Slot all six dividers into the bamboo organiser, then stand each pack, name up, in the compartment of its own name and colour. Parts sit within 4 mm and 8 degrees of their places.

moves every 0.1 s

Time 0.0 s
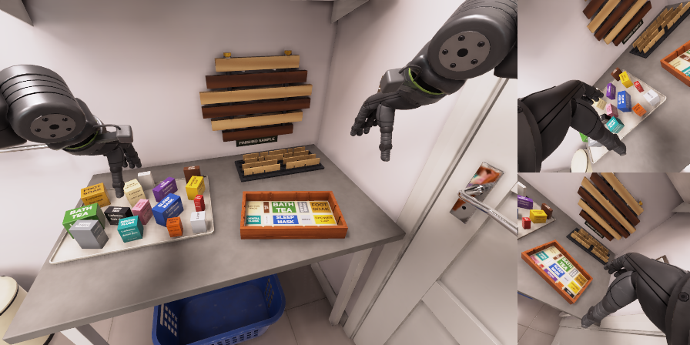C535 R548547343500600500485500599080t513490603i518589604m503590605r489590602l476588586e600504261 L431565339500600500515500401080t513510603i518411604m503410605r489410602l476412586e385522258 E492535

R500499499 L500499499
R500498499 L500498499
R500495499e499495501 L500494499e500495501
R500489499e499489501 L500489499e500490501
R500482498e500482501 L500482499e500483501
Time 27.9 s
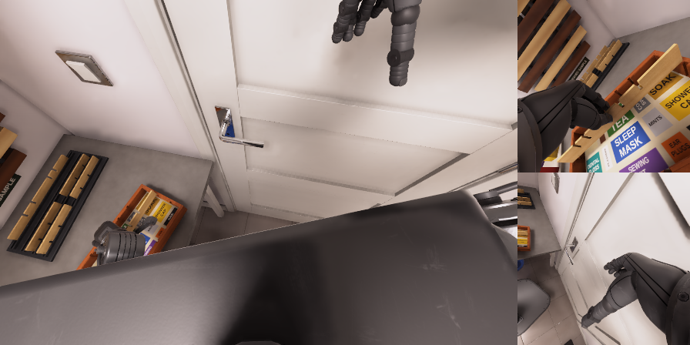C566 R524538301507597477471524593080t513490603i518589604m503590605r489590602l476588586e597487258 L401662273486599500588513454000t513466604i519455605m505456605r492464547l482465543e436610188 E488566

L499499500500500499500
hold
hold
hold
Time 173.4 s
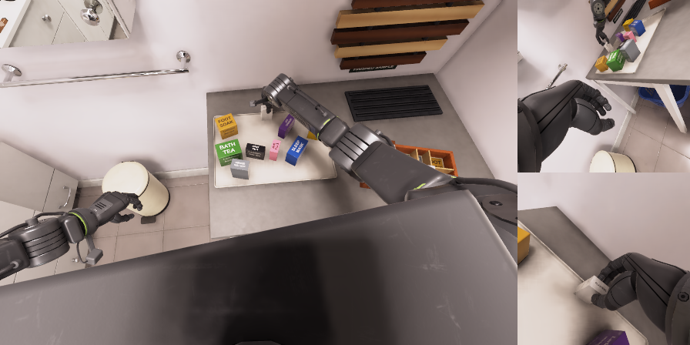C566 R505663388501600500483501598022t513522604i520556605m506557605r492534556l482533550e549599304 L414646286504599509456510411012t513474605i520448605m506449605r491466556l482467550e370554217 E488566

Rt500504500i500495500m500495500
Rt500504500i500495500m500495500
Rt500499500i500497500m500497500
R501500499500499501500t500504499m500499499r500500499
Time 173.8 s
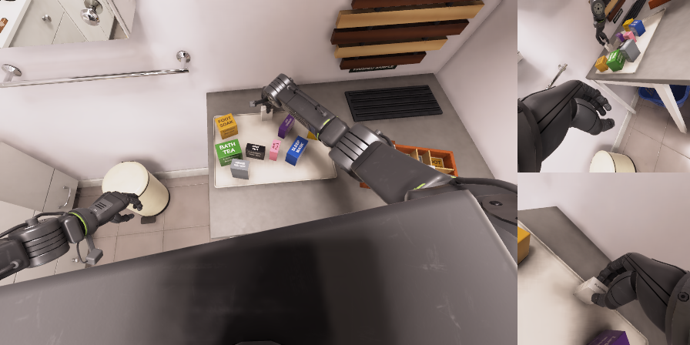C566 R505663388501600500483500598019t513522605i520553606m506553606r492534556l482533550e549599304 L414646286504599509456510411012t513474605i520448605m506449605r491466556l482467550e370554217 E488566

Rt501510497i499497498m499498498r500500498l500500498
Rt501514496i499496498m499496498r500500497
R501498499500500500500i499495498l501500498
R501491499i499494498m500494498r500500498l501500498
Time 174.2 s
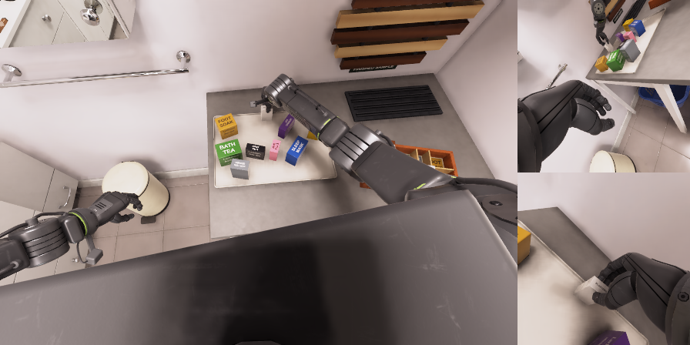C566 R505663388500600500482500598016t513524604i520553605m505554605r492534553l483533548e549599304 L414646286504599509456510411012t513474605i520448605m506449605r491466556l482467550e370554217 E488566

R502482499t501511497r500500498
R505467497501499500500r500500498l500500498e521497501
R512454493501497500500
R525446485501492500500m500495498r500500498l500500498
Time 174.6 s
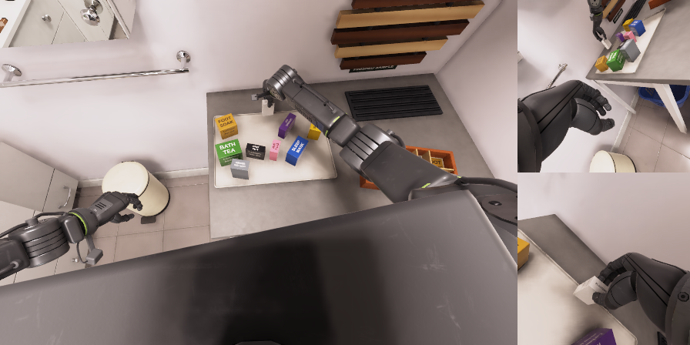C566 R506653387500600501480499598016t513524604i519553605m505553605r492534551l482533546e555599304 L414646286504599509456510411012t513474605i520448605m506449605r491466556l482467550e370554216 E488566

R540445476501486500500
R557455466502481499500
R568468459503477499500r500501498l500501498
R576482454503474499500
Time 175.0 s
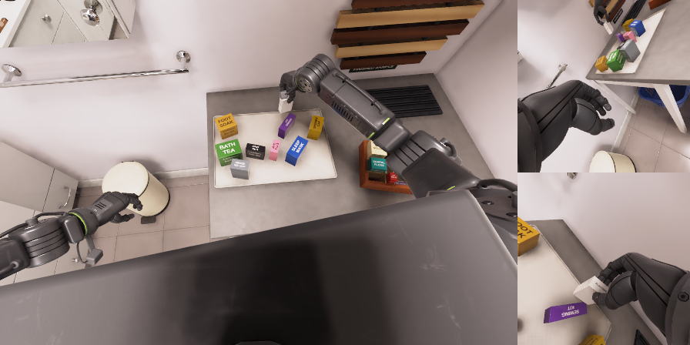C566 R523640378501600504462497592016t513524604i519553605m505553605r492534549l482533544e577597299 L414646286505599509456510411012t513474605i520448605m506449605r491466556l482467550e369554217 E488566

R578491453503473500500
R579496453503473500500
R579498453503473500500r499501499l500501500
R579499453503473500500
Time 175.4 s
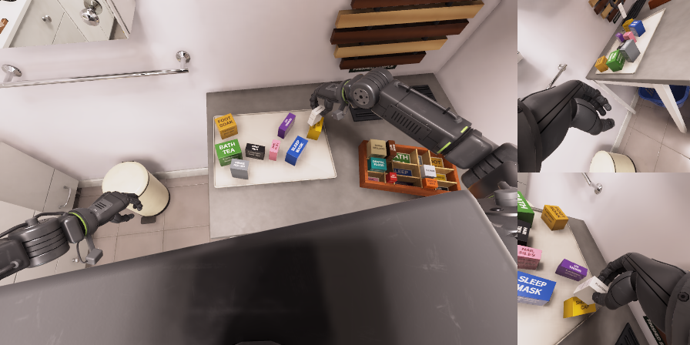C566 R547639364500600507437494577016t513524604i519553605m505553605r492535548l482534543e603586285 L414646286504599509456510411012t513474605i520448605m506449605r491466556l482467550e369554217 E488566

R579499453503473501500
R580499453503474501500
R581499454503474502500
R581498455504475502500
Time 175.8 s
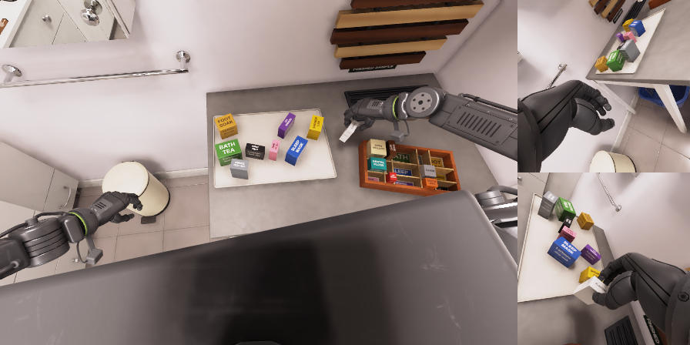C566 R571639349496600509417492555016t513524604i519553605m505553605r491535547l482535543e618567274 L414646286504599509456510411012t513474605i520448605m506449605r491466556l482467550e369554217 E488566

R580498456504474502500
R579497458505474502500
R576497460505475502500
R566499465504478503500
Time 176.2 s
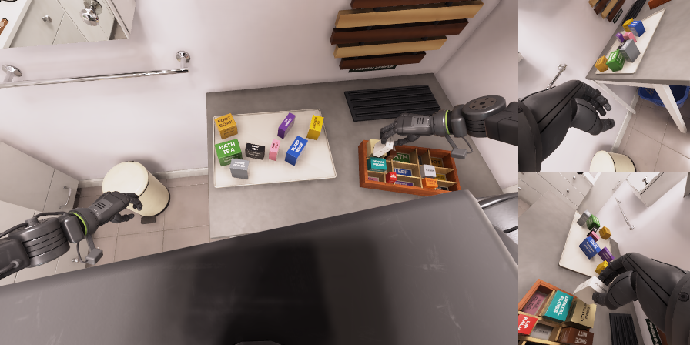C566 R595639335491599511405488530016t513524604i519553605m505553605r491535547l482535543e621552270 L414646286504599509456510411012t513474605i520448605m506449605r491466556l482467550e369554217 E488566

R554502471503482502500
R538508479502488501500
R523512486501492500500
R512510492
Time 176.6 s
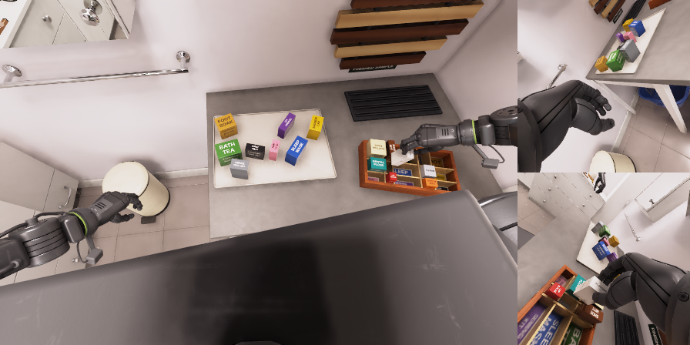C566 R606641329487598512402485517016t513524604i519553605m505553605r491535547l482535543e621553269 L414646286504599509456510411012t513474605i520448605m506449605r491466556l482467550e369554217 E488566

R505506496
hold
hold
hold
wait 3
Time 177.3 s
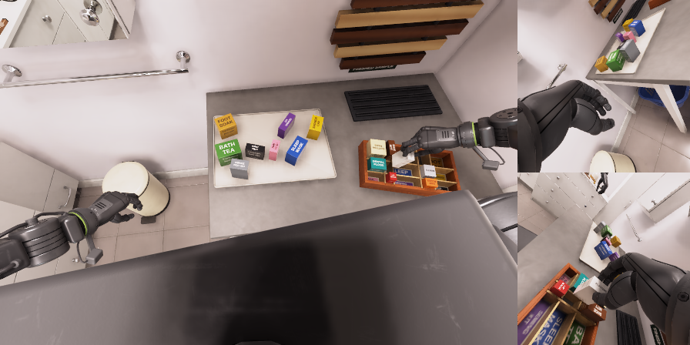C566 R607643329488599512402486516016t513524604i519553605m505553605r491535547l482535543e621555269 L414646286504599509456510411012t513474605i520448605m506449605r491466556l482467550e369554217 E488566

hold
R498499499
hold
hold
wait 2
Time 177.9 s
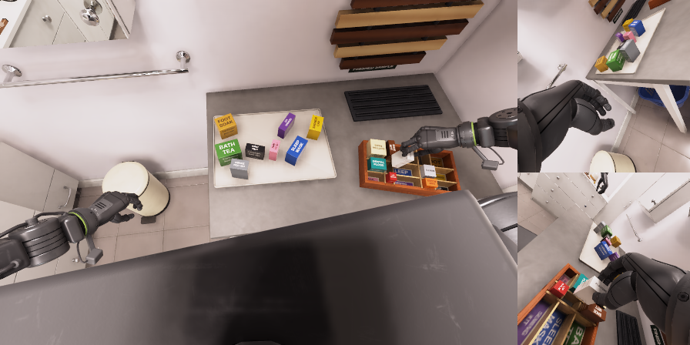C566 R607643329488599512402486516016t513524604i519553605m505553605r491535547l482535543e622555269 L414646286504599509456510411012t513474605i520448605m506449605r491466556l482467550e369554217 E488566

R500504498501500500500t500511497r500501499
R500510498502499501500
R500517498
R500522498
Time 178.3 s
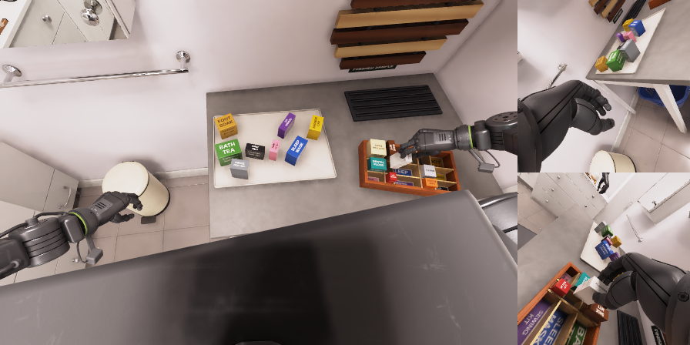C566 R607646329487598513402485515016t512524604i519553605m505553605r491536547l482535543e621559268 L414646286504599509456510411012t513474605i520448605m506449605r491466556l482467550e369554217 E488566

R500521498
R499517499
R499511499
R500507499
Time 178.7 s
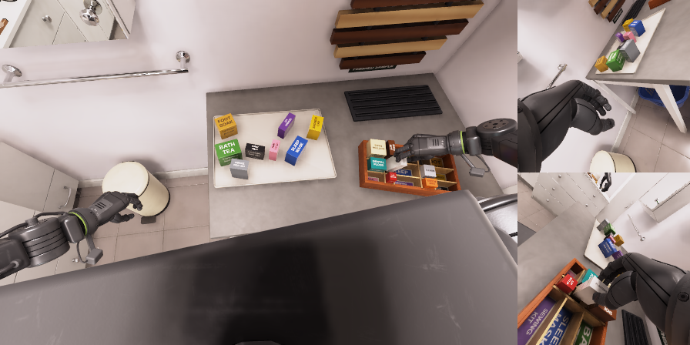C566 R607651329486598513402485515016t512524604i519553605m505553605r491536547l482535543e620566267 L414646286504599509456510411012t513474605i520448605m506449605r491466556l482467550e369554217 E488566

R500504498
R501502498
R502501497
R502501496
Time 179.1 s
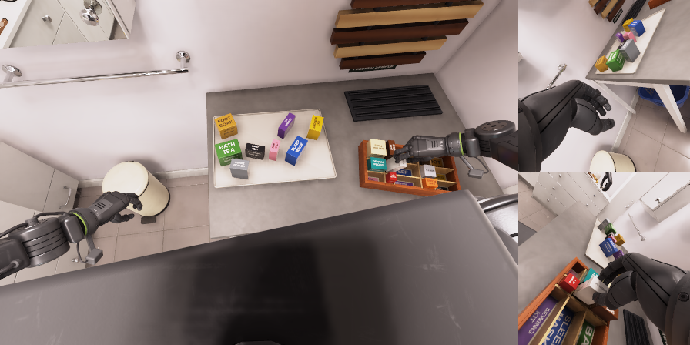C566 R607652328487598513402485515016t512524604i519553605m505553605r491536547l482535543e619567267 L414646286504599509456510411012t513474605i520448605m506449605r491466556l482467550e369554217 E488566

R502501496
R501503498500500499500
R498507501497500496500
R494512504493499492500
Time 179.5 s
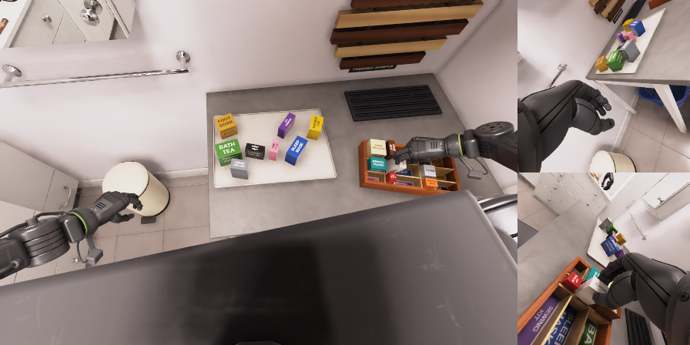C566 R608654328489599512402487515016t512524604i519553605m505553605r491536547l482535543e619568267 L414646286504599509456510411012t513474605i520448605m506449605r491466556l482467550e369554217 E488566

R491516507491499490500
R490518507490499489500
R493516506493500491500
R496512503
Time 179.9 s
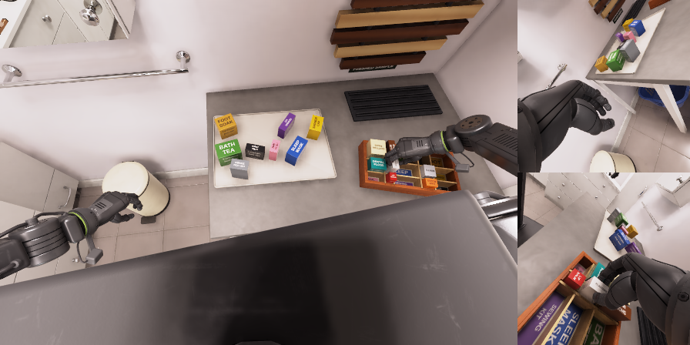C566 R605660330499600502401499515016t512524604i519553605m505553605r491536547l482535543e617572270 L414646286504599509456510411012t513474605i520448605m506449605r491466556l482467550e369554217 E488566

R498507501
R499503499
R500501499500500500500
hold
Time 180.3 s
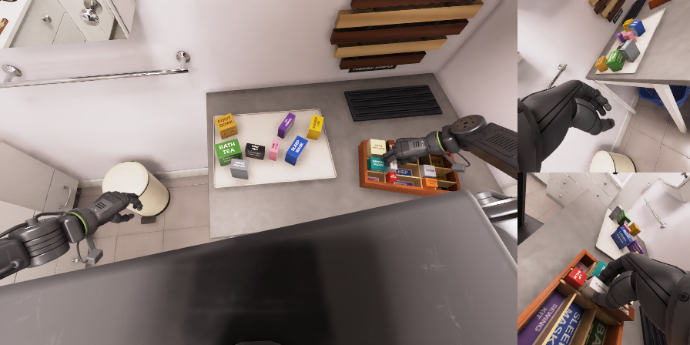C566 R605661330500600502401500515016t512524604i519553605m505553605r491536547l482535543e616574271 L414646286504599509456510411012t513474605i520448605m506449605r491466556l482467550e369554217 E488566

R500499499
hold
hold
Rt501508498i500496499m500496498
R500498499t500503500i500499500m500499500
